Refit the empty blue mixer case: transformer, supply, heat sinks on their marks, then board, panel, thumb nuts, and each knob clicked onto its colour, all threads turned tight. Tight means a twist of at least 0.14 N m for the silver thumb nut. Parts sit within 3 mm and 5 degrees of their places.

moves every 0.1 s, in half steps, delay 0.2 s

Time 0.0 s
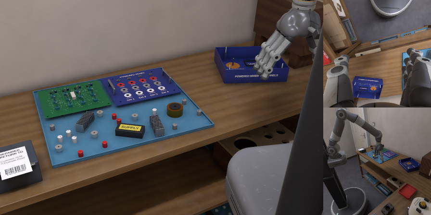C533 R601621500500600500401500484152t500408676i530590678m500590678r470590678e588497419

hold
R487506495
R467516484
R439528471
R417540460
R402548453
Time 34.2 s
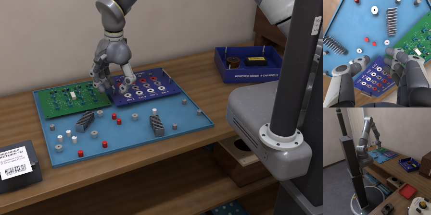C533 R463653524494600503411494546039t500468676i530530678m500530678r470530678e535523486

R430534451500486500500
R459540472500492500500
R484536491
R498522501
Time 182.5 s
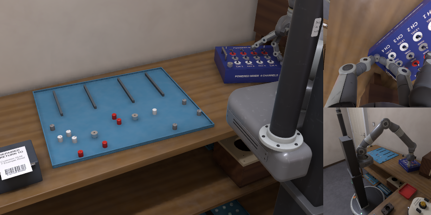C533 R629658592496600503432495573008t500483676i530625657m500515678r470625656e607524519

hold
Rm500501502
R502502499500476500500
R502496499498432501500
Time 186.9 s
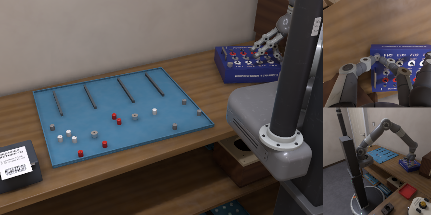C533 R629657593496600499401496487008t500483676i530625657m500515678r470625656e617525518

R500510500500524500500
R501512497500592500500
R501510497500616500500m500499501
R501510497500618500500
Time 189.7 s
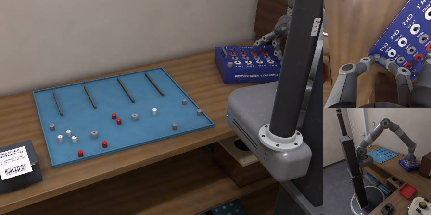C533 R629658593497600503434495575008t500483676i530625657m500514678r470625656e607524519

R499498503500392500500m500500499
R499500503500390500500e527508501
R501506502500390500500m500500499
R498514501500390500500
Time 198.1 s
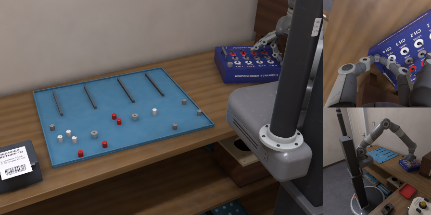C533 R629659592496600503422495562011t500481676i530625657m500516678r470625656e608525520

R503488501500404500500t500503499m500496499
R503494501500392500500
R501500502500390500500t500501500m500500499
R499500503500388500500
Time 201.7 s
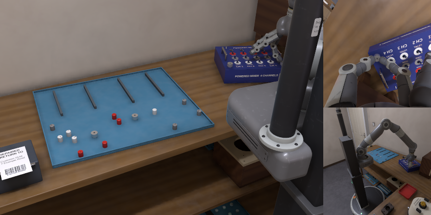C533 R629659593496600502411495545010t500483676i530625657m500516678r470625656e612525519

R499472498500548500500t500490500m500509500
R500462500500534500500t500492500m500506499
R500476500500560500500m500503499
R498496501500586500500m500500499
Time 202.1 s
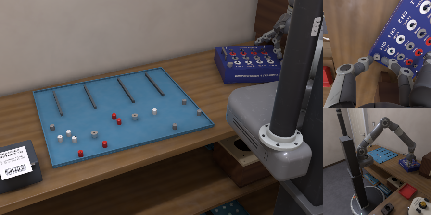C533 R629655592497600504448495586024t500476676i530625657m500523679r470625656e604523519

R498502501499594498500
R499500498500594500500
R497498499500594500500
R500500500500594500500
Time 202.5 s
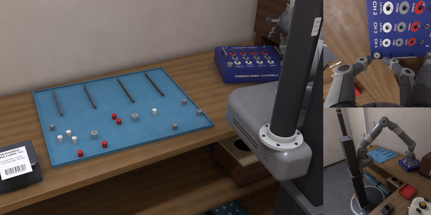C533 R629653592500600504511496599027t500473676i530625657m500524678r470625656e596523519

R498500501500594500500r500498502
R507500500500598500500r500501500e450524515
R506502501500598500500r500501499
R497500502500576500500r500502498
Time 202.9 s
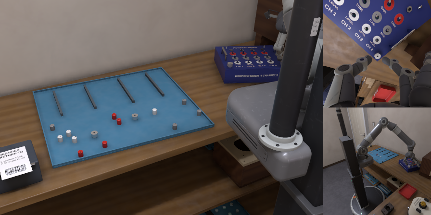C533 R628653592503600503574496567027t500473676i530625657m500524678r470622659e586526521

R501498502500538500500
R504500499500510500500i500504497r500503497
Ri500501499r500503497
hold
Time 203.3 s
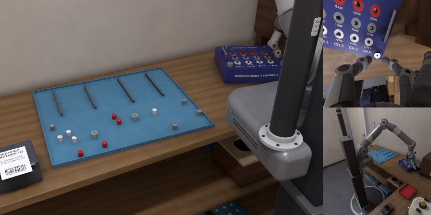C533 R628653593504600502596496527027t500473676i530624657m500524678r470620661e578530524

R500500500r500503497
Ri500503497r500503497
Rr500503497
Rr500503497
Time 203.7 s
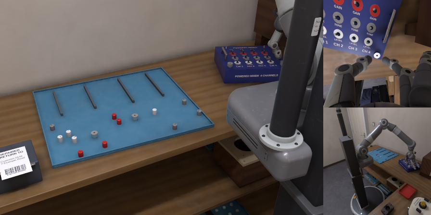C533 R628653592504600502596496528027t500473676i530622660m500524678r470618663e578530524

hold
Rr500505496
R500504500
R501514502499500503500r500506495
R503522501498500504500r500505496
R503526501498500504500r500504496
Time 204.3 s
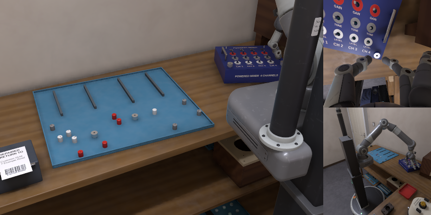C533 R628654593504600502596496528027t500473676i530622659m500524678r470619662e578530524

R500524500498500504500
R500520500499500503500
R501516502499500503500
hold
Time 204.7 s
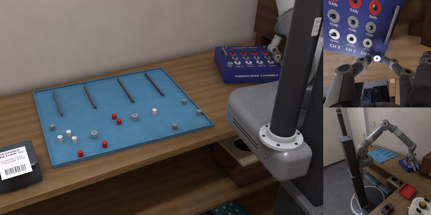C533 R629659593501600500596499528027t500473676i530622659m500524678r470623658e580533527

hold
hold
hold
Rt500505500i500503498m500495500
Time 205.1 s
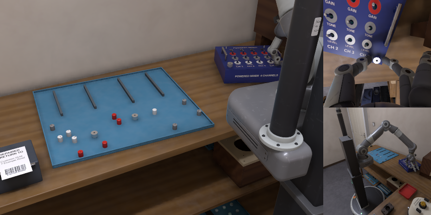C533 R629661593500600500596500528027t500473676i530622659m500524678r470624657e581535528

hold
Rt500505500m500495500
Rt500502500m500495500
Rt500505498m500494498
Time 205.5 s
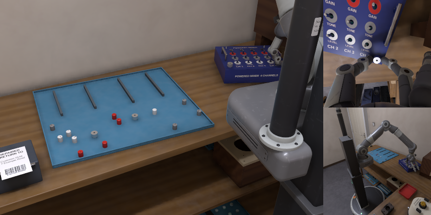C533 R629661593500600500596500528020t500477676i530624658m500520678r470624657e581535528

Rt500516493i500495504m500477489r500495504
Rt500527487i500493506m500462478r500493506
Rt500531485i500492506m500457474r500492506
R500498500500508500500t500530485i500492506r500492506
R502498499500526500500i500492506r500492506
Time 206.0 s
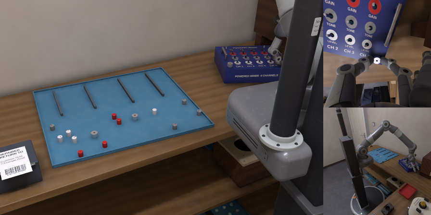C533 R629661593500600500596500528015t500479675i530619661m500517677r470619661e581535528

R501498497500538500500i500492505r500492505
R501498497500542500500i500492505r500492505
R501498497500542500500i500492505r500492505
R501498497500542500500i500492505r500492505
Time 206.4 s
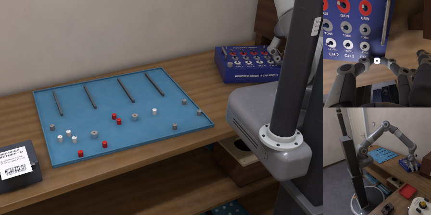C533 R629661593500600500600500508015t500480675i530609668m500518677r470609668e580536528

R499498498500542500500i500492504r500492504
R501498497500542500500i500491504r500491504
R499498496500540500500
R499498496500540500500
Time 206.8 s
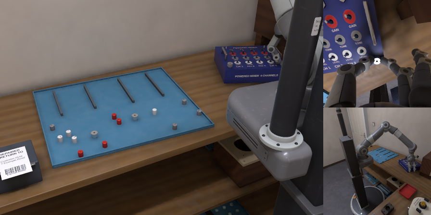C533 R629661593500600500597500476014t500481675i530600674m500517677r470600674e576538529

R499498498500542500500
R499498498500542500500
R499498498500542500500
R499498498501542502500
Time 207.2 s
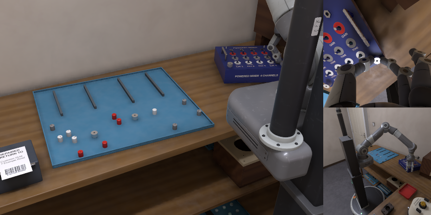C533 R629661593500600500585500447013t500480675i530595676m500517677r470595676e572541530

R499498498501542502500
R499498498500542500500
R500498500500542500500
R500498500500542500500
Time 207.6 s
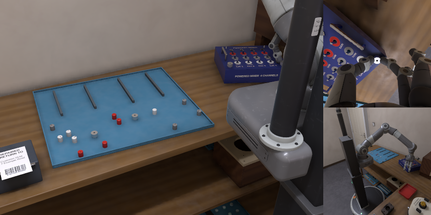C533 R629661593500600500564500423013t500480675i530595676m500517677r470595676e569543530

R500498500500536500500
R500498500500526500500
R500500500500496500500
hold
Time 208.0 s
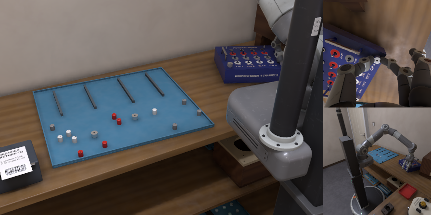C533 R629661593500600500541500409014t500480675i530595676m500517677r470595676e566547531

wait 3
R500498500t500523489m500465481
Rt500509497m500485495
R500496500t500499500m500501500
Rt500498500m500502500
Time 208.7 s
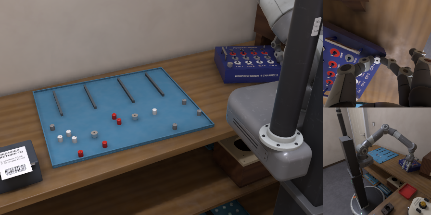C533 R629661593501600500545500411014t500480675i530595676m500517677r470595676e566547531

R500494500t500497500m500502500
R499490498t500501499m500499499
R490476492t500497500i500502499m500503500r500502499
R473466485500496500500m500503500
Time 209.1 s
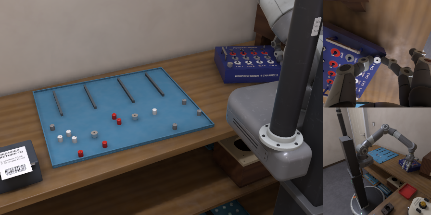C533 R629660593500600500544500410019t500478675i530595676m500520678r470595676e566546531

R441476467500490500500t500496500i500514493m500504500r500514493
R413494450499484498500t500497501i500516491m500503501r500516491
R395504441499480498500i500520488r500520488
R388506439499480498500t500498501i500516489r500516489
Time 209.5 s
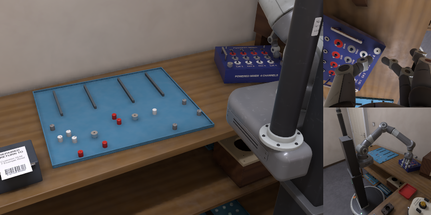C533 R622655589500600500547500412024t500475675i530600674m500523677r470599674e561540525

R387506437497480499500i500511491m500501500r500511491
R387506437498480501500i500506495r500506495
R388508439498480501500r500504497
R389508437497480499500
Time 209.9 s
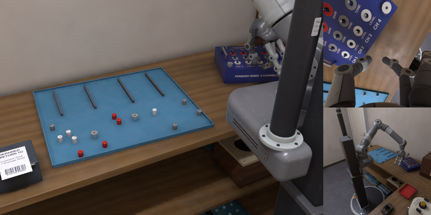C533 R597656575501600500560499420029t500473676i530621660m500525678r470621660e547532510

R388506439497480499500
R388506439498482501500e457488423
R389506437498482501500
R388506439497480499500i500500499r500501499
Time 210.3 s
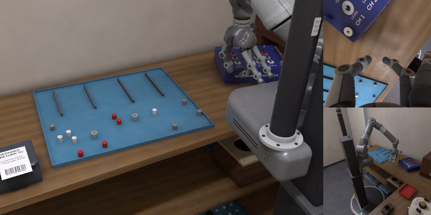C533 R572658562502600500572499431029t500473676i530624657m500525678r470624658e536527493

R388506439497480499500
R388508436500480500500i500502498
R387508437500480500500i500503497r500502498
R388506439498480501500i500503497
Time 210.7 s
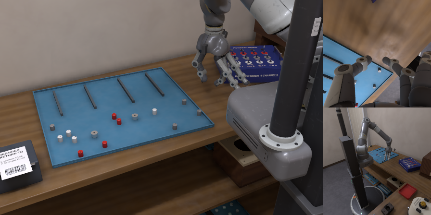C533 R547659548502600499581498442029t500473676i530621660m500525678r470623658e528525475

R388506439498480501500i500505496
R389506437498480501500i500505496
R388506439500480500500
R388508439500480500500i500502498
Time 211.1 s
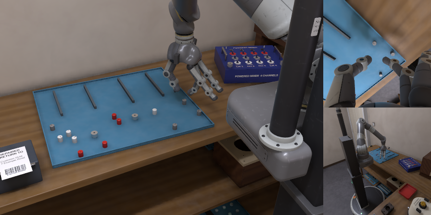C533 R522661534503600500589497455029t500473676i530621661m500525678r470623659e523526460

R387508437498480501500
R388506439498480501500
R389506437500480500500
R388506439500480500500
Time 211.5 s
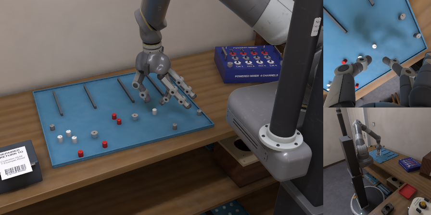C533 R496662520503600500595497470029t500473676i530625657m500525678r470623659e519530447

R388506439498480501500
R391506439498480501500e477540470
R398506443500482500500
R412508449500484500500
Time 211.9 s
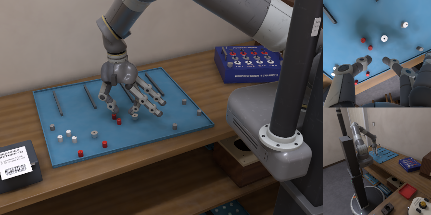C533 R471663506504600500599496485029t500473676i530625657m500525678r470623659e514538439

R443516469499490503500
R471520486499496503500
R489514495499498503500
hold
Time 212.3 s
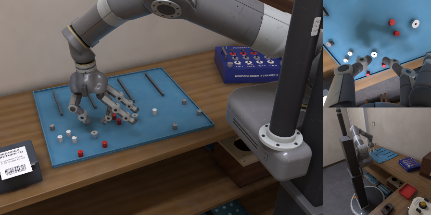C533 R452666495505600500600495496029t500473676i530625657m500525678r470623659e510546435

hold
hold
hold
R503520501
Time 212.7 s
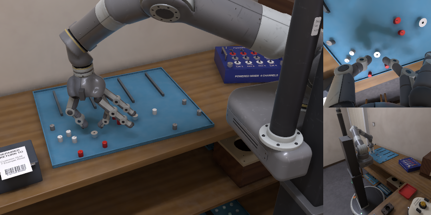C533 R451668494504600500600496497029t500473676i530625657m500525678r470623659e509548435

R504536502500498500500t500501500m500499500r500502498
R503540505t500504499i500498502m500494499r500501499
R502532503t500501500i500500499m500499500r500502498
R503518501i500500499r500503497
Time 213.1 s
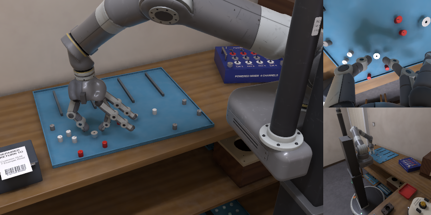C533 R451672494504600500600496498029t500473676i530625657m500525678r470623659e508550435

R503504501500500500500i500501499
Rm500501500
R500500500t500504500m500496500r500503497
Rt500505500
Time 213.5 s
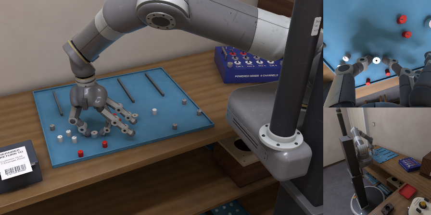C533 R452676495504600500600496498026t500474676i530624657m500524678r470622659e507552436

Rt500505500m500495500
Rt500505500m500495500r500503497
Rt500501500m500499500
Rt500504498i500498502m500494497r500502498
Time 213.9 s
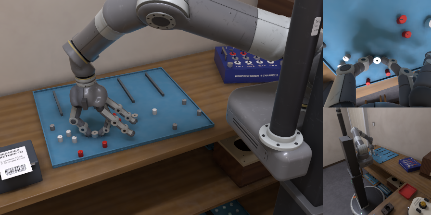C533 R452676495504600500600496498019t500478676i530625657m500520678r470621660e507552436

Rt500508497i500493506m500487495r500499501
Rt500511495i500493506m500483493r500495504
Ri500492506r500493506
Rt500511496i500492506m500484494r500492506
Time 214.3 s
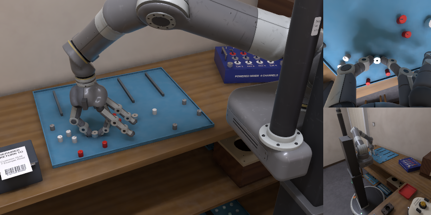C533 R452676495504600500600496498016t500479676i530622659m500519677r470620661e507552436

Ri500492506r500493505
Ri500492505r500496503
Ri500492505
R501496502i500492505
